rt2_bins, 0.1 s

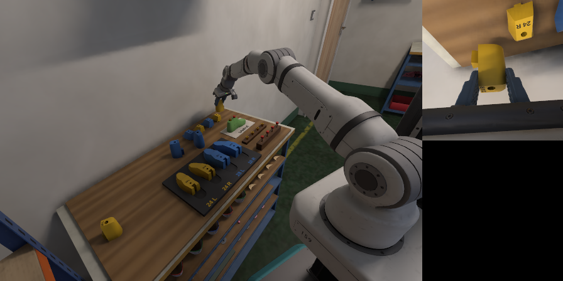R -45 -844 105, 6 -50 -86, 99 13 0, 36. Base. Camera 462 78 589, -34 -74 -58, -88 47 -8

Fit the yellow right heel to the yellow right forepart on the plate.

0 137 143 138 128 130 142 200 128 128 128
